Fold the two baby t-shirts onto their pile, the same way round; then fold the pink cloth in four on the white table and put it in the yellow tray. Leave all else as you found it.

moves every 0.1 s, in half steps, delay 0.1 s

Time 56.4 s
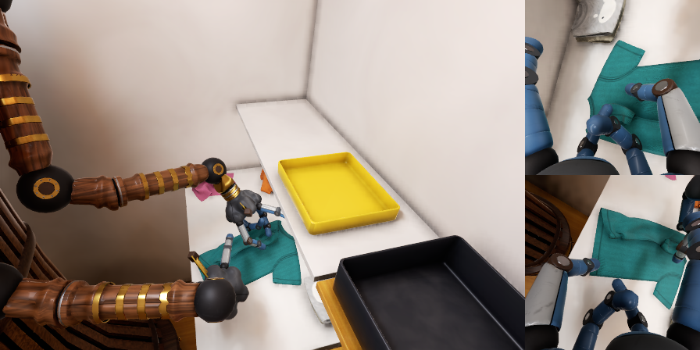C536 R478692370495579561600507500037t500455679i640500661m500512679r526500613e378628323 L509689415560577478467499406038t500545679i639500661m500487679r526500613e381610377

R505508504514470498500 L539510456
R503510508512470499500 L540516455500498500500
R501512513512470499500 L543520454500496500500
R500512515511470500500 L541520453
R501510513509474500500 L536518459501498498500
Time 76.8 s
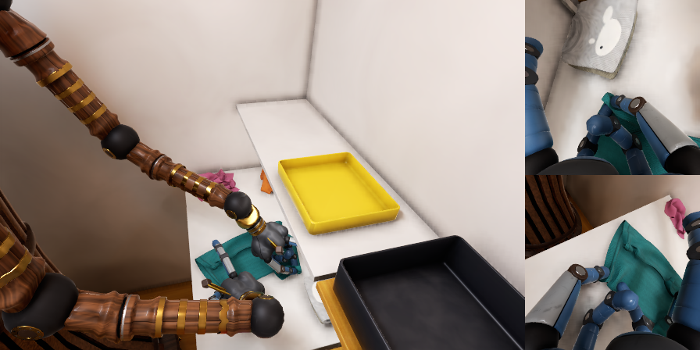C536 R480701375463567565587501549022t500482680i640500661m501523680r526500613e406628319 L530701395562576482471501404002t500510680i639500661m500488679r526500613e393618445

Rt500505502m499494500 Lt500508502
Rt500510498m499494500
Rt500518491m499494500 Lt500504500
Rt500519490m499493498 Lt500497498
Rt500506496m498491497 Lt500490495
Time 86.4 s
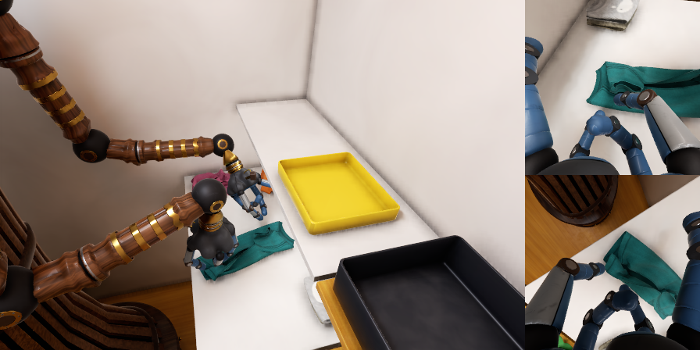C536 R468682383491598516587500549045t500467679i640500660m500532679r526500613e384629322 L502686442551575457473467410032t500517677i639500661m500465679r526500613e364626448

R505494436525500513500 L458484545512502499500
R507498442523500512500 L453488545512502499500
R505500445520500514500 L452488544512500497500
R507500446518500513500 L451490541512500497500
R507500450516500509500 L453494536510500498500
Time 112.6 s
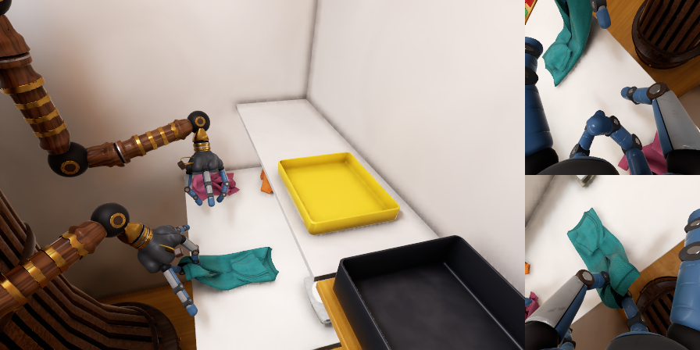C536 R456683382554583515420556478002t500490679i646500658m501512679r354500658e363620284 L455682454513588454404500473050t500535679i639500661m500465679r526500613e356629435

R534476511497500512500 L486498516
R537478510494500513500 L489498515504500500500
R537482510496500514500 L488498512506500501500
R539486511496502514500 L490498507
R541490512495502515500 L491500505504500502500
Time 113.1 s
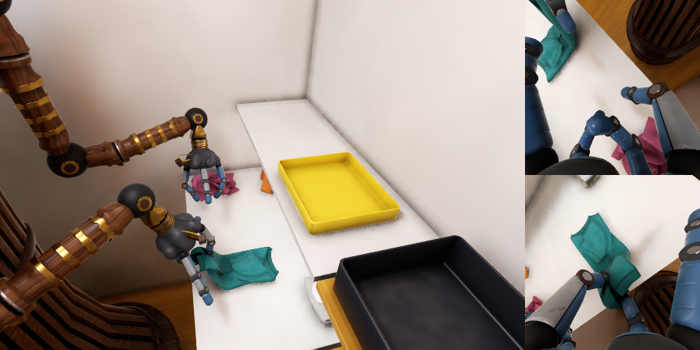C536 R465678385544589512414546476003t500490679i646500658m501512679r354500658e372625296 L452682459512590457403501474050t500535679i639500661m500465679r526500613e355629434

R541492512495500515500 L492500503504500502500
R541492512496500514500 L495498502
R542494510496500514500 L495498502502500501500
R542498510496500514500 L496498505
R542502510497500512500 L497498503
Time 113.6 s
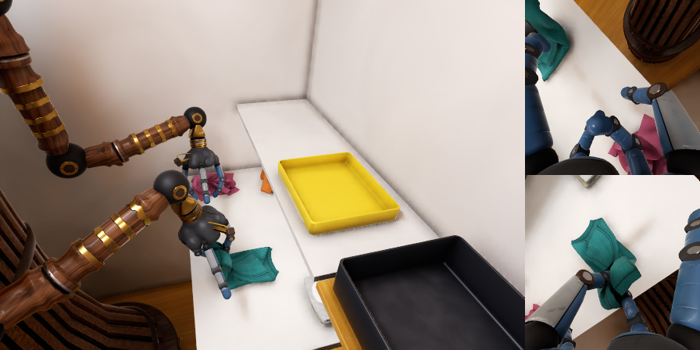C536 R477676389532595508409533475003t500490679i646500658m501512679r354500658e384629310 L450682460511591459403500474050t500535679i639500661m500465679r526500613e355629433

R539506511498500510500 L497498503
R538508508499500508500 L497498503
R532510508499500508500
R524510506498500505500 L497500501
R518508504
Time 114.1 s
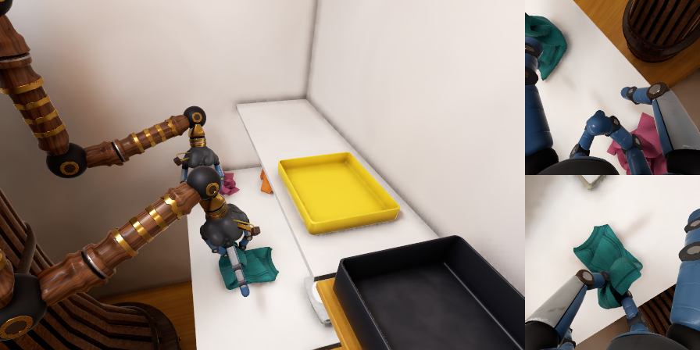C536 R487679392523597506406523474003t500490679i646500658m501512679r354500658e394629320 L450682461511591459403500474050t500535679i639500661m500465679r526500613e355629433

R513504501499502502500 L498498499
R506500501
hold
hold
hold
hold
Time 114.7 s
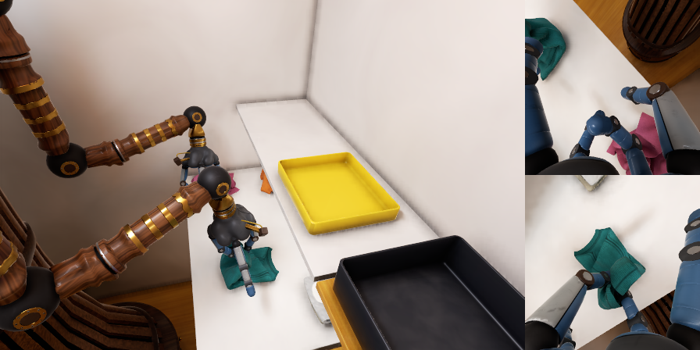C536 R489680392521598505406522475003t500490679i646500658m501512679r354500658e395629322 L450682461511591459403500474050t500535679i639500661m500465679r526500613e355629433

hold
R503502499
R508504501
R514506504499498502500
R517508506
R521512507501500503500
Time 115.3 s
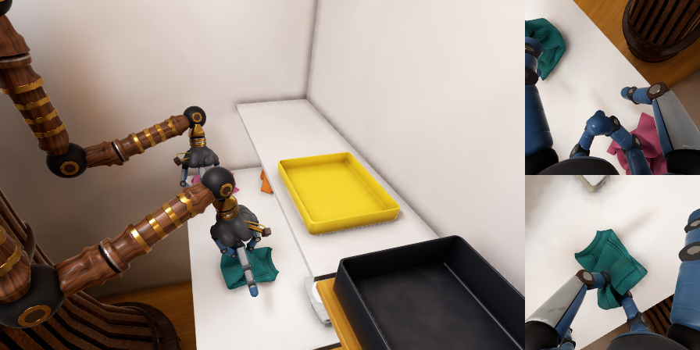C536 R492682393521598505406521474003t500490679i646500658m500512680r354500658e398629324 L450682461511591459403500474050t500535679i639500661m500465679r526500613e355629433

R524516506500502504500
R525518507
R525518507499500502500
R522522505
R522522505
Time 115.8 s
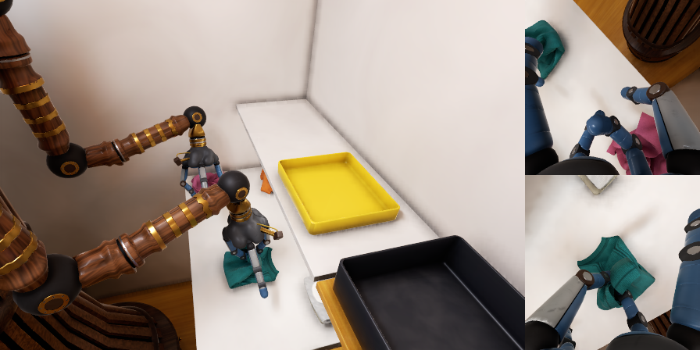C536 R499687396517598504405518474003t500490679i646500658m501512680r354500658e404628330 L450682461511591459403500474050t500535679i639500661m500465679r526500613e355629433

R516520503500500500500
R512516503
R510512502500500500500
R506508501
hold
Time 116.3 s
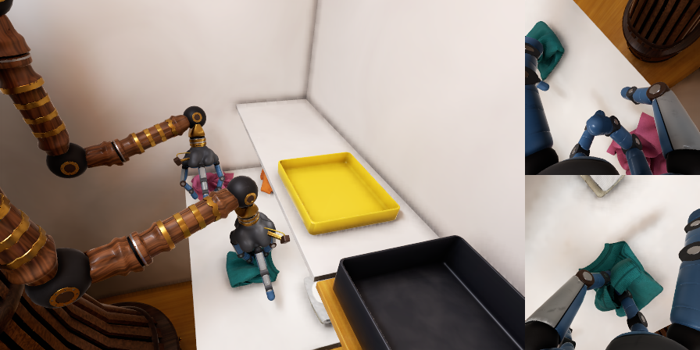C536 R503692397517599504405517474003t500490679i646500658m501512680r354500658e406627332 L450682461511591459403500474050t500535679i639500661m500465679r526500613e355629433

hold
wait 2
Rt500493500
hold
Rt500493500
Rt500492500
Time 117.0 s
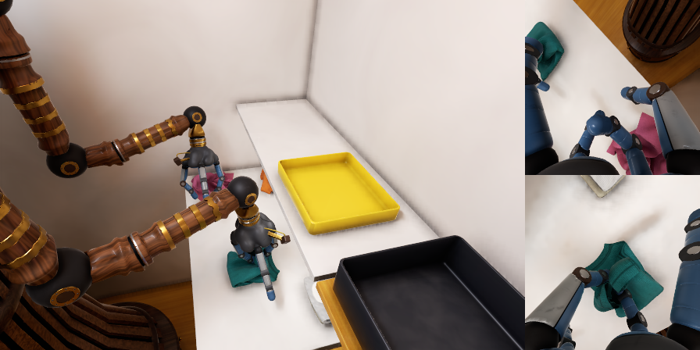C536 R503692397517598504405517474006t500484679i646500658m500509678r354500658e407627332 L450682461511591459403500474050t500535679i639500661m500465679r526500613e355629433

Rt500492499
Rt500492499
Rt500491500
Rt500488502
Rt500486502
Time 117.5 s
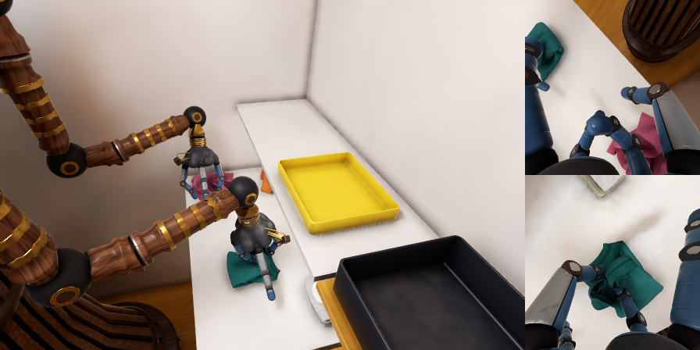C536 R503692397517598504405517474018t500471678i646500658m500508678r354500658e407627332 L450682461511591459403500474050t500535679i639500661m500465679r526500613e355629433

Rt500486502
Rt500486501
Rt500485501
Rt500485501
Rt500485500
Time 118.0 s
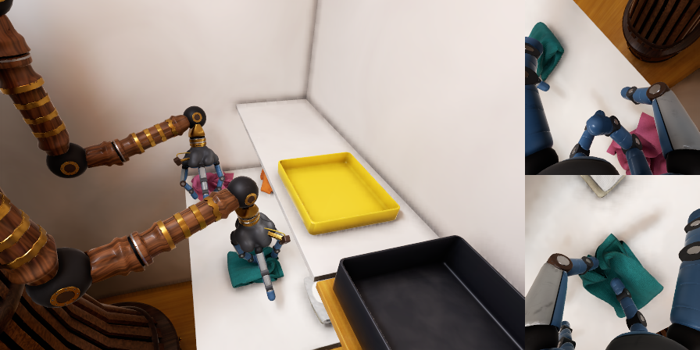C536 R503692397517598504405517474039t500450681i646500658m500508677r354500658e407627332 L450682461511591459403500474050t500535679i639500661m500465679r526500613e355629433

Rt500485499
Rt500485499
Rt500485498
hold
hold
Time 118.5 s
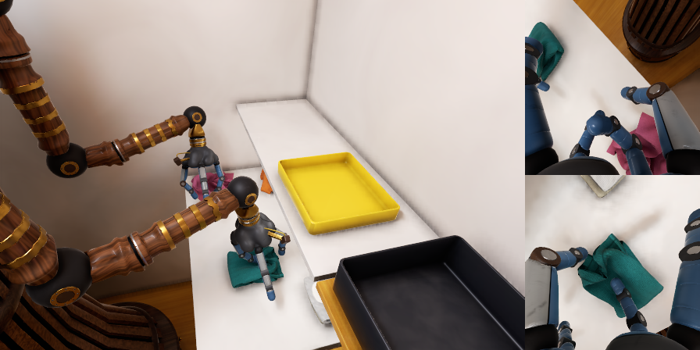C536 R503692397517598504405517474065t500423679i646500658m500508677r354500658e407627332 L450682461511591459403500474050t500535679i639500661m500465679r526500613e355629433

hold
R503498499
R506496501501500498500
R510494502502500495500
R514492504503500493500
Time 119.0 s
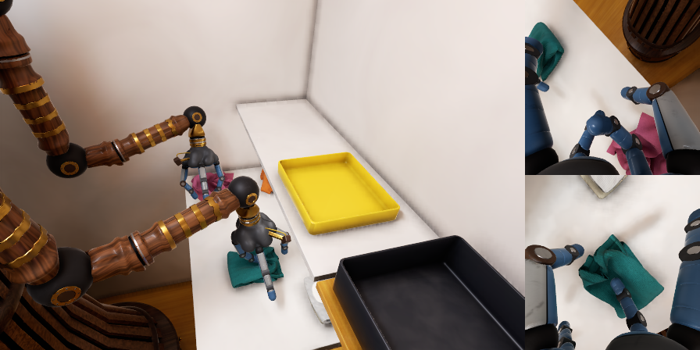C536 R504692397517598504405518474068t500420679i646500658m500508677r354500658e407627332 L450682461511591459403500474050t500535679i639500661m500465679r526500613e355629433

R518492504502500490500
R520490505503500488500
R522492505504500486500
R523494504504500486500
R518496504504500486500
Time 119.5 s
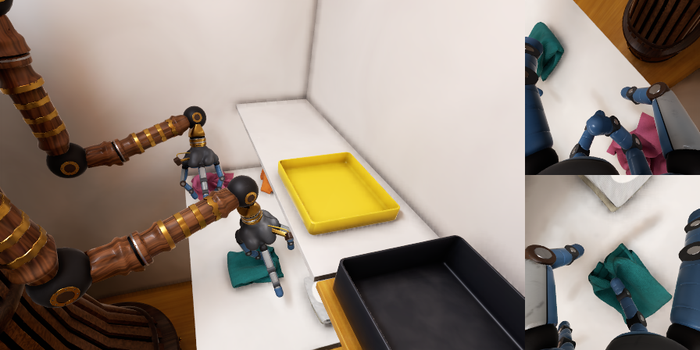C536 R509690399526596507407527475068t500420679i646500658m500508677r354500658e407627332 L450682461511591459403500474050t500535679i639500661m500465679r526500613e355629433

R514496504503500488500
R510498502502500490500
R508498501503500493500
hold
R501498498
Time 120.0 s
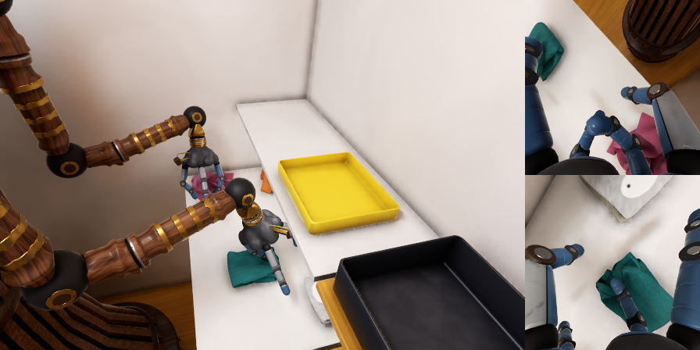C536 R514689400535593510410537476068t500420679i646500658m500508677r354500658e405627331 L450682461511591459403500474050t500535679i639500661m500465679r526500613e355629433

hold
hold
R495486496501500498500
R491474491500500496500
R484460486500500496500
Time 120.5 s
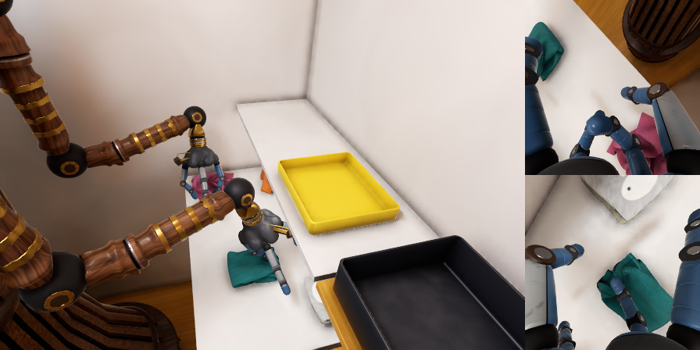C536 R514688399537593510411538476068t500420679i646500658m500508677r354500658e405628330 L450682461511591459403500474050t500535679i639500661m500465679r526500613e355629433

R478454481502500496500
R462454472502500495500
R444458464501500492500
R430472460501500494500
R425486457502500496500
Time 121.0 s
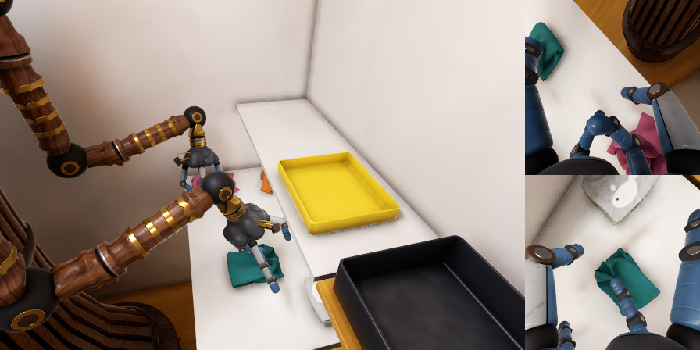C536 R502676391542590511413544476068t500420679i646500658m500508677r354500658e392629318 L450682461511591459403500474050t500535679i639500661m500465679r526500613e355629433

R422494458502500496500
R418496463
R416498467499500497500
R415500469500500496500
R416502473502500496500
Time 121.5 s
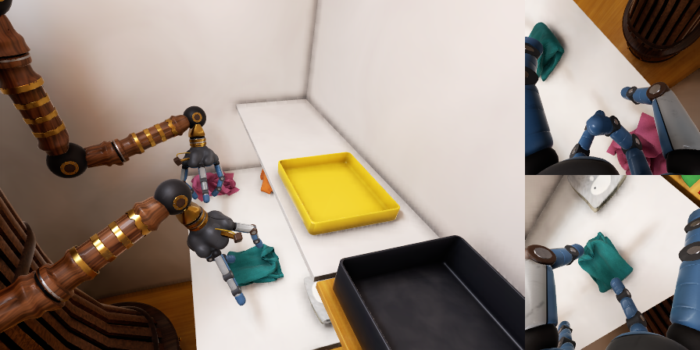C536 R480674382546588512415547477068t500420679i646500658m500508677r354500658e374627301 L450682461511591459403500474050t500535679i639500661m500465679r526500613e355629434

R415506475502500496500
R414512477500500496500
R416516477501500494500
R428516481
R442514483502500496500
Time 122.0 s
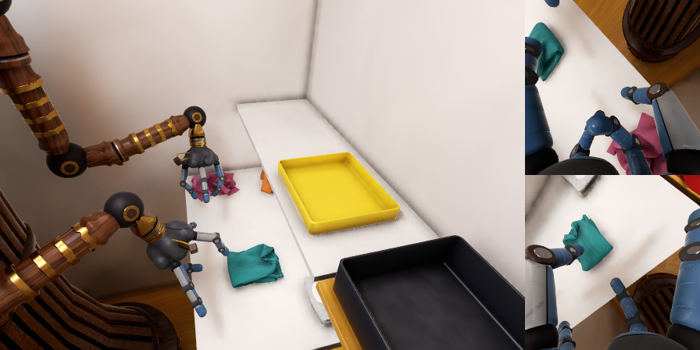C536 R459677376549586513417551477068t500420679i646500658m500508677r354500658e362621287 L450682461511591459403500474050t500535679i639500661m500465679r526500613e355629434

R457512487
R469510491501500498500
R482504496
hold
hold
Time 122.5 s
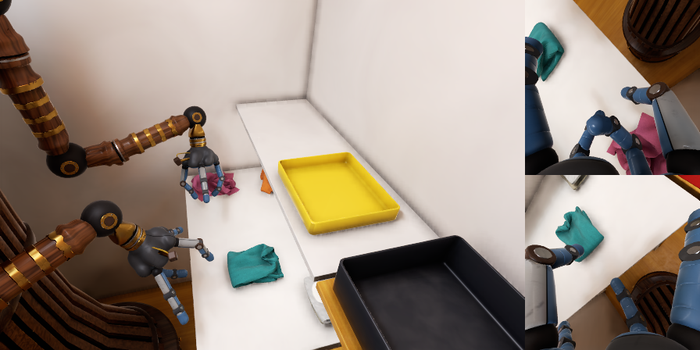C536 R451679374551585514418553478068t500420679i646500658m500508677r354500658e355616279 L450682461511591459403500474050t500535679i639500661m500465679r526500613e355629434

hold
Lt500492502m500506501
hold
Lt500492502
Lt500492501m500506501
Lt500492500m500506500
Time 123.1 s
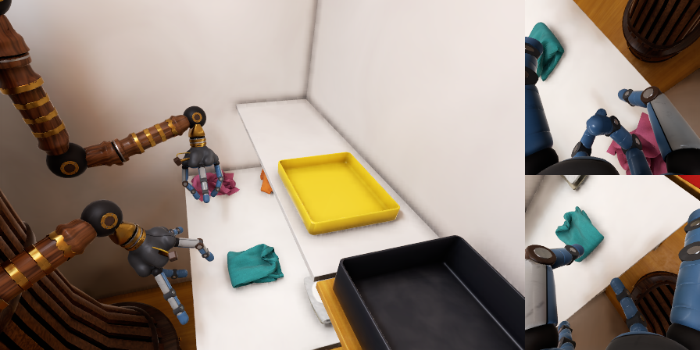C536 R451679374551585514418553478068t500420679i646500658m500508677r354500658e355616279 L450682461511591459403500474037t500527681i639500661m500470680r526500613e355629434

Lt500489498m500506500
Lt500490497m500506500
Lm500506500
Lt500495498m500506500
Lt500497498m500506499
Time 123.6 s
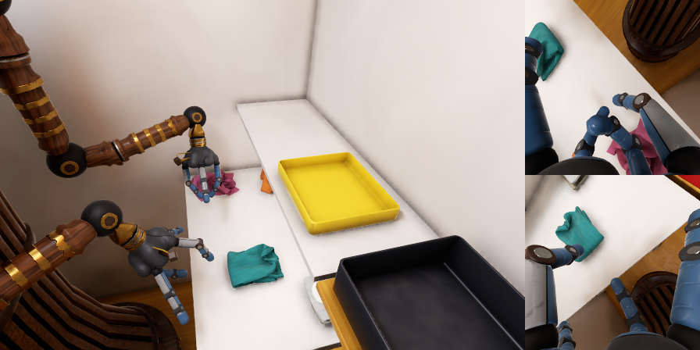C536 R451679374551585514418553478068t500420679i646500658m500508677r354500658e355616279 L450682461511591459403500474013t500512679i639500661m500480681r526500613e355629434

Lm500507498
hold
L501498498t500499499
R496500498 L507496490
L514496480499500497500
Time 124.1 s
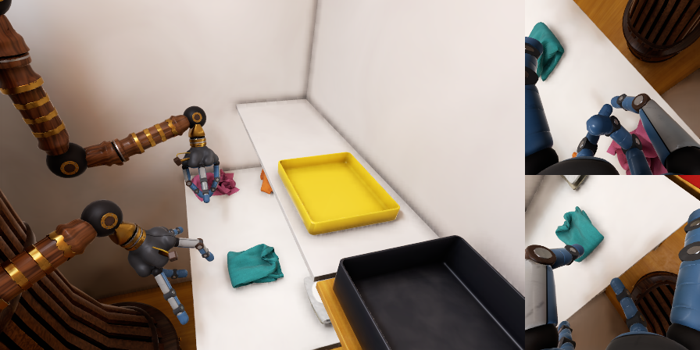C536 R451679374551585514418553478068t500420679i646500658m500508677r354500658e355616279 L450682461511591459403500474002t500509677i639500661m500487679r526500613e355629434

R495500498501500498500 L523494469498500495500
R493500497 L531492459496500494500
R490502498 L541492448495500491500
R488504497501498498500 L547492440494500489500
R488504497 L550494433494500489500
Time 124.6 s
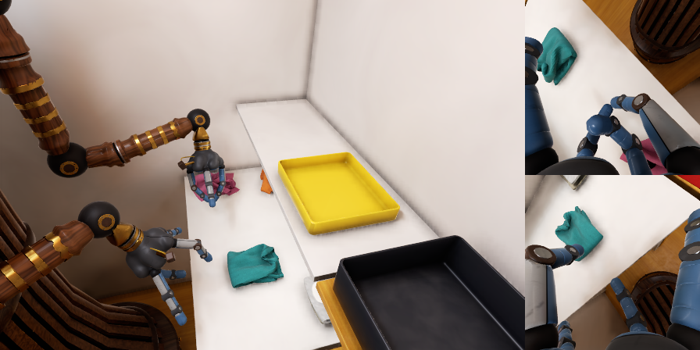C536 R449680373551585514418553478068t500420679i646500658m500508677r354500658e354615277 L459680450516589456404504474002t500509676i639500661m500487679r526500613e356629434

R488504497499500497500 L548496432494500489500
R486506496 L548498432494500489500
R486506496502500496500 L546498431496500489500
R488506497 L546498431497500488500
R488506497 L545500430498500486500
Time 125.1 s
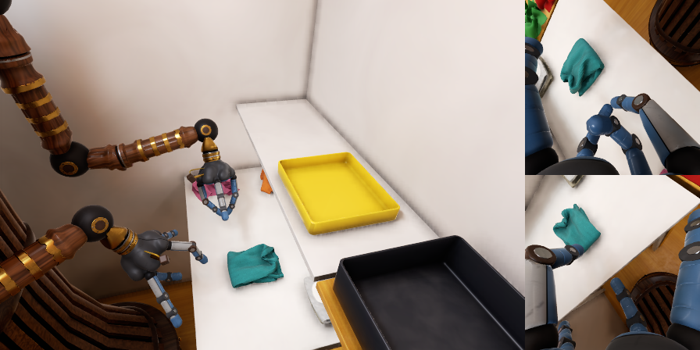C536 R447681373553583514420555478068t500420679i646500658m500508677r354500658e353614276 L472679433522585453404511474002t500509676i639500661m500487679r526500613e358629435

R486508496501500498500 L543504429498500486500
R487508499 L542506427498502486500
R486510502501500498500 L541510429498500486500
R485512504502500496500 L540514430498500486500
R482514505 L542520431499500487500
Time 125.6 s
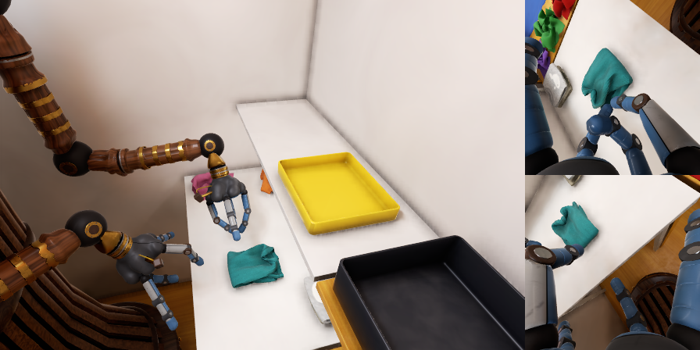C536 R444684372555582515420557478068t500420679i646500658m500508677r354500658e351612274 L485681414531582451406521475002t500509676i639500661m500487679r526500613e360628435

R480516506502500496500 L539526437500500489500
R479520508500500496500 L532534453499500493500
R479522508 L522540470e519496522
R481518507501500498500 L512536483e514496517
R486512507501500498500 L507528494e507498510
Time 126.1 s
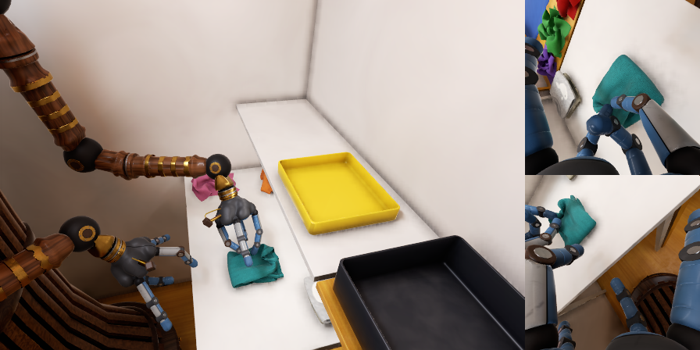C536 R439689374557581515422559478068t500420679i646500658m500508677r354500658e350612274 L495689399536579451407527475002t500509676i639500661m500487679r526500613e366627440

R491506505 L502514496e503498503
Le498500499
hold
hold
hold
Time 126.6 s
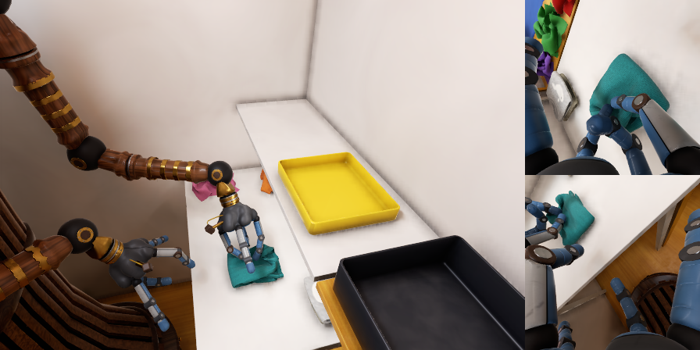C536 R437691375558580516423560479068t500420679i646500658m500508677r354500658e349612274 L496693398537579451407528475002t500509676i639500661m500487679r526500613e367627441

L498502499
L498504499
L498506499
L498510499
L497512501
L497514501
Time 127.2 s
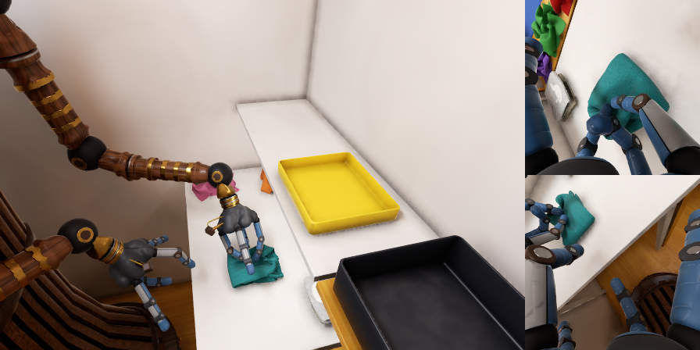C536 R438691375558580516423560479068t500420679i646500658m500508677r354500658e349612274 L496695397537579451407527475002t500509676i639500661m500487679r526500613e367627441

L497512501
L498510499
L500508500
hold
L497502501
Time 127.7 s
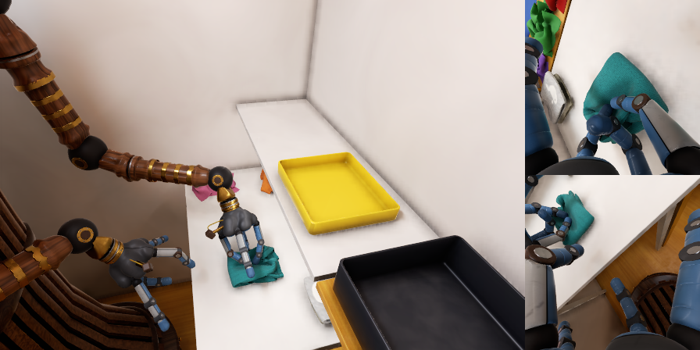C536 R437691375558580516423560479068t500420679i646500658m500508677r354500658e349612274 L496698398537579451407527475001t500508676i639500661m500488679r526500613e368627442

hold
hold
hold
Lm500494501
hold
hold
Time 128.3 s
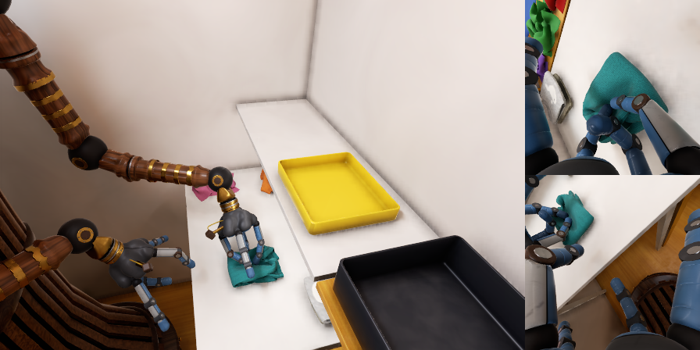C536 R438691375558580516423560479068t500420679i646500658m500508677r354500658e349612274 L496699398537579450407527475004t500508676i639500661m500484679r526500613e368627442

Lm500494501
Lm500494501
Lm500494500
Lm500494500
Lm500494500
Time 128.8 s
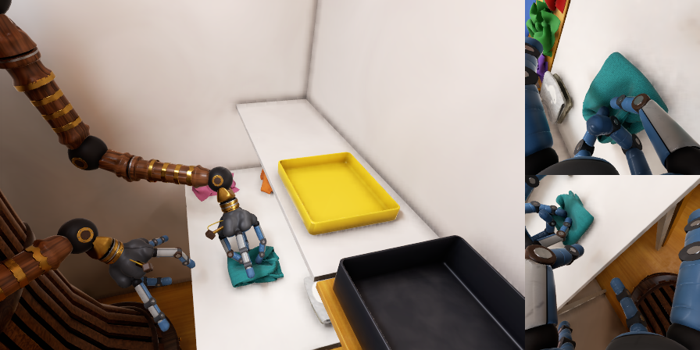C536 R438691375558580516423560479068t500420679i646500658m500508677r354500658e349612274 L496699398537579450407527475012t500508676i639500661m500477679r526500613e368627442

Lm500494500
Lm500494500
Lm500494500
Lm500494500
Lm500494500
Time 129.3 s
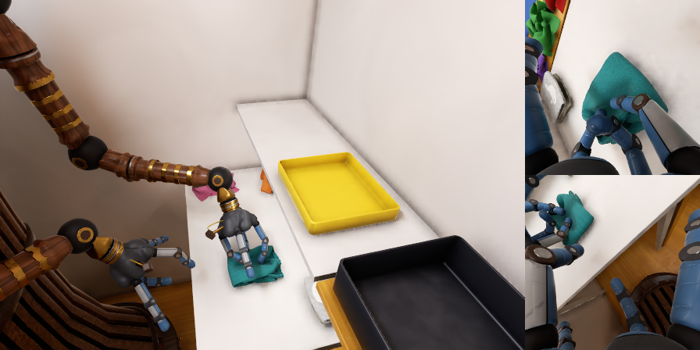C536 R438691375558580516423560479068t500420679i646500658m500508677r354500658e349612274 L496699398537579451407527475020t500508676i639500661m500469679r526500613e368627442

Lm500494499
Lm500494500
Lm500493501
Lm500491501
Lm500492501
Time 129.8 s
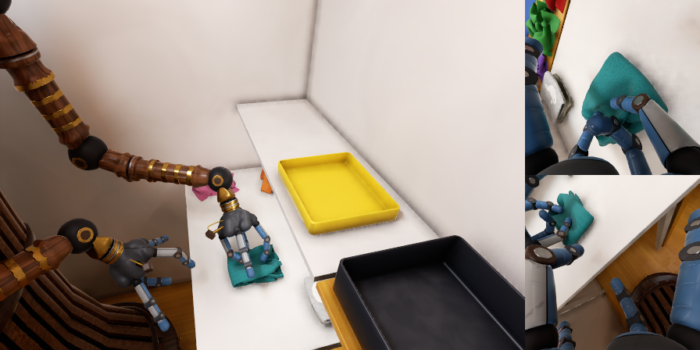C536 R438691375558580516423560479068t500420679i646500658m500508677r354500658e349612274 L496699398537579451407527475030t500508676i639500661m500458680r526500613e368627442

Lm500492501
Lm500492501
Lm500492500
Lm500492500
Lm500492500
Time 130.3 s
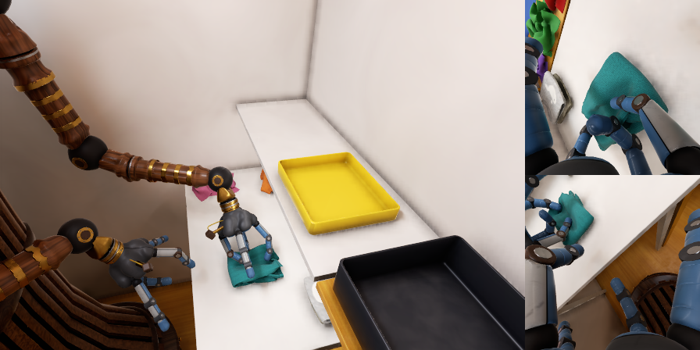C536 R438691375558580516423560479068t500420679i646500658m500508677r354500658e349612274 L496699398537579451407527475042t500508676i639500661m500446680r526500613e368627442

Lm500491500
Lm500491500
Lm500491500
Lm500492499
Lm500492499
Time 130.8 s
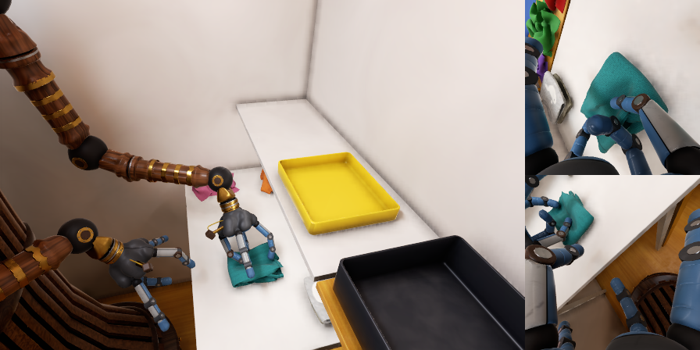C536 R438691375558580516423560479068t500420679i646500658m500508677r354500658e349612274 L496699398537579451407527475055t500508676i639500661m500433680r526500613e368627442

Lm500492499
hold
hold
hold
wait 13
R499500493
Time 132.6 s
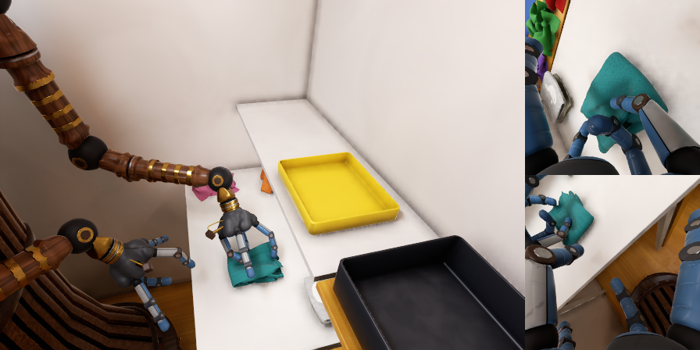C536 R438691375558580516423560479068t500420679i646500658m500508677r354500658e349612274 L496699398537579451407527475063t500508676i639500661m500426679r526500613e368627442

R502500486 L500500500499500502500
R504498476 L500500500499500506500
R505498469 L500500500499500508500
R508500462 L500502500498500510500
R512498455 L500502500497500512500
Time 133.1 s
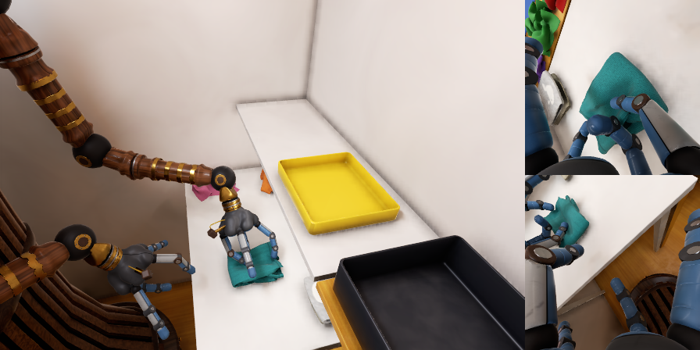C536 R439691369558580516423560479068t500420679i646500658m500508677r354500658e348610271 L496699398533580450406523474063t500508676i639500661m500425679r526500613e370626444

R511498450 L500502500497500512500
R512500453 L500502500497500512500
R512500453 L498502499496500514500
R512498453 L499502502496500514500
R508498458e489480480 L500502500496500509500
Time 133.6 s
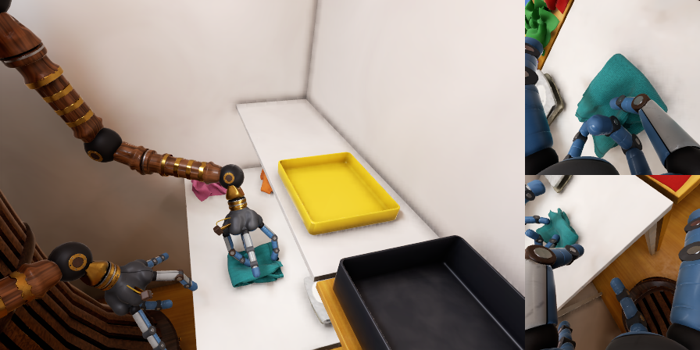C536 R443691355558580516423560479068t500420679i646500658m500508677r354500658e347604261 L496699398523582447404509474062t500507675i639500661m500425679r526500613e379623449

R507500466 L500502500497500507500
R504500476 L497502501497500507500
R503498484
R501498492
hold
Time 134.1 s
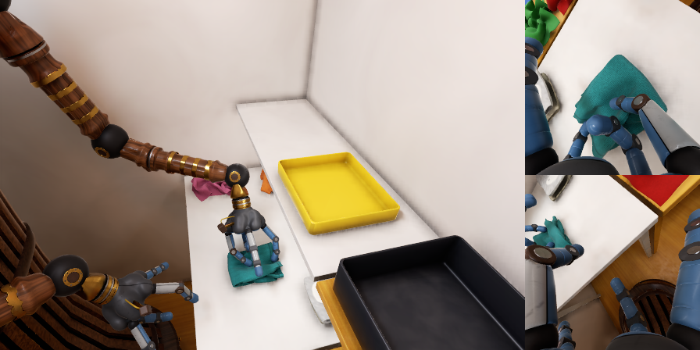C536 R445691349558580516423560479068t500420679i646500658m500508677r354500658e346601258 L496700398519582445404504473061t500506675i639500661m500425679r526500613e382621451

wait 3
R497500501
hold
R497498501
hold
hold
R497500497 L494502499
R500500491 L490502498
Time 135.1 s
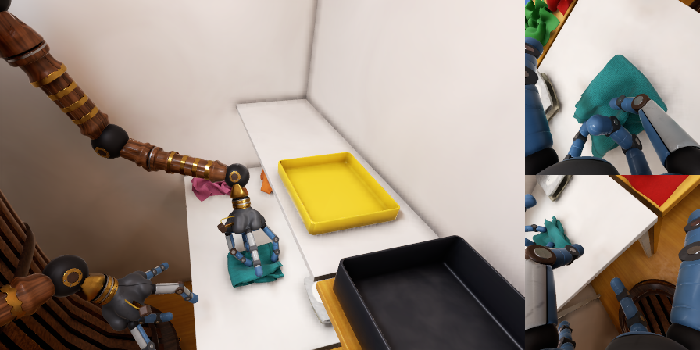C536 R445691348558580516423560479068t500420679i646500658m500508677r354500658e346601258 L496700398519582445404504473061t500506675i639500661m500425679r526500613e382622451

R503498484 L486502496e496502505
R505498478 L483500494e491504505
R506498472 L479500493e485508493
R508498468 L474502490e481510485
R507498466 L472502490e476510480
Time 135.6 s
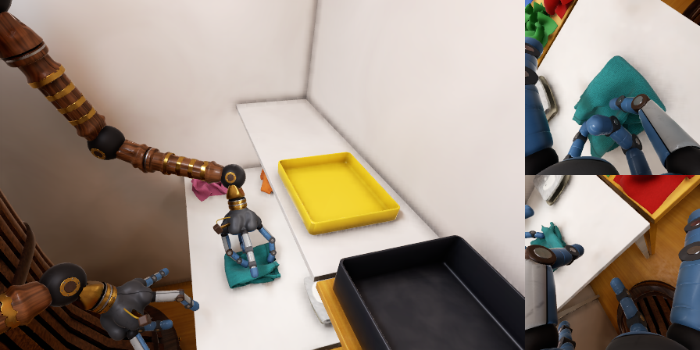C536 R446691343558580516423560479068t500420679i646500658m500508677r354500658e346599255 L493700396519582445404504473061t500506674i639500661m500425679r526500613e379623451

R507500466 L470502489e474510480
R507500470 L466500489e469512475
R505498474 L463502490e467514472
R503498479 L462502487e466512469
R502498486 L462502487501500503500e467510466
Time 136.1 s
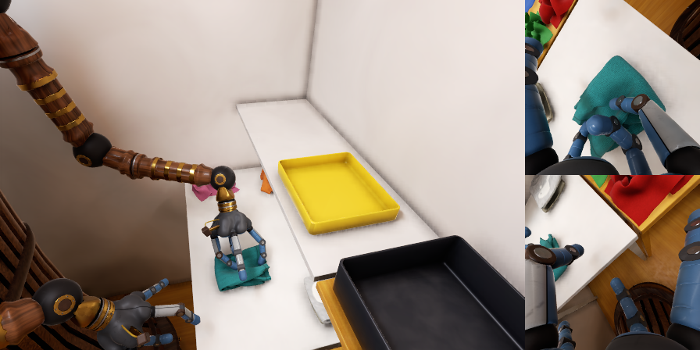C536 R449691334558580516423560479068t500420679i646500658m500508677r354500658e346594250 L484700393519582445404505473061t500505674i639500661m500425679r526500613e368626443

R502500490 L460502486
R501500492 L463502485
R500500491 L462502487
R500500491 L462502487
R501500494 L462502487
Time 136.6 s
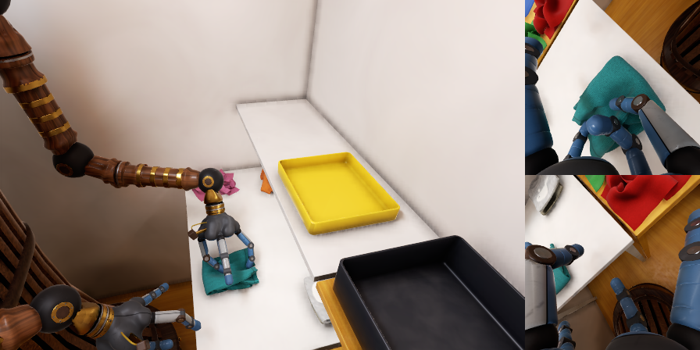C536 R449691331558580516423560479068t500420679i646500658m500508677r354500658e346593248 L475700390518582446404504473061t500505674i639500661m500425679r526500613e360628434

R500500496 L462502487500502500500
R500500496 L462502487
R497500497 L460502486
R497502497 L462502487
L462502487
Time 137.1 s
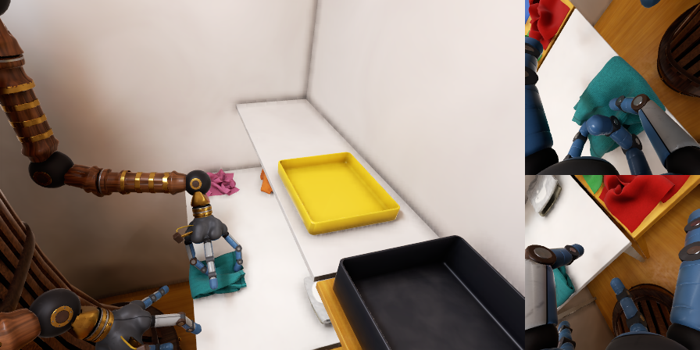C536 R450691330558580516423560479068t500420679i646500658m500508677r354500658e347592247 L465700387518582445404504474060t500505674i639500661m500425679r526500613e349628419

R500500500 L466502489
R499500502 L471502491
L478502495e485496471
L485502495
hold
